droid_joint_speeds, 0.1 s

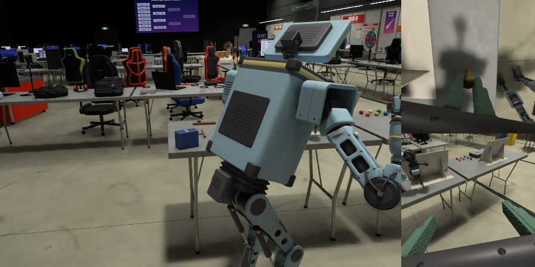R joints 16 46 70 141 -74 88 -15, 319 -388 356, 78 50 -36, 59 -79 18, 110. L joints 103 36 -82 75 -99 89 0, 601 255 87, 0 0 -100, -62 -78 0, 16. Torso joints 425. Base. Camera -826 -968 611, 44 85 -30, 88 -47 -2

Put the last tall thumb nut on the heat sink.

[0.00, 0.00, 0.00, 0.00, 0.00, 0.00, 0.00, 0.00, 0.29, 0.02, 0.12, 0.05, 0.15, 0.35, 0.02, 1.00, 0.000, 0.000, 0.000, 0.00]
